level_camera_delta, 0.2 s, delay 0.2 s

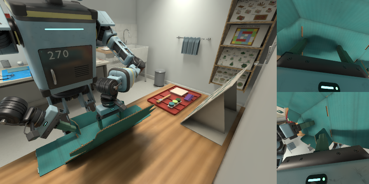R -280 386 409, 62 70 36, -54 71 -46, 0. L -127 427 479, 1 100 -1, -77 0 -64, 99. Base. Camera 442, 0 45 89, 100 -1 0

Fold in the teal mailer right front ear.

R461515444531534528528 L500514504501501500501 B500500500
